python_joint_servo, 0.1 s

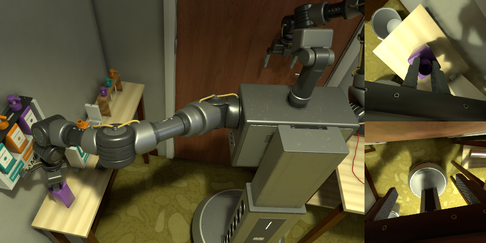R joints 149 1 -136 110 -30 42 -162, 452 -68 290, 0 0 -100, 0 -100 0, 110. L joints 66 136 -92 75 -69 11 151, -119 826 153, -9 19 -98, 89 46 0, 22. Torso joints 686. Base. Camera -594 380 1107, 64 -1 -77, 2 -100 3
right.servo_j([2.592, 0.014, -2.376, 1.921, -0.526, 0.740, -2.833])
right.gripper.move(0.110)
left.servo_j([1.153, 2.366, -1.607, 1.312, -1.208, 0.189, 2.634])
left.gripper.move(0.022)
torso.move(0.686)
base.move(0.000, 0.000, 0.000)

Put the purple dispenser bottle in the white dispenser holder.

right.servo_j([2.592, 0.016, -2.377, 1.923, -0.526, 0.739, -2.834])
left.servo_j([1.108, 2.399, -1.548, 1.362, -1.227, 0.213, 2.601])
left.gripper.move(0.000)
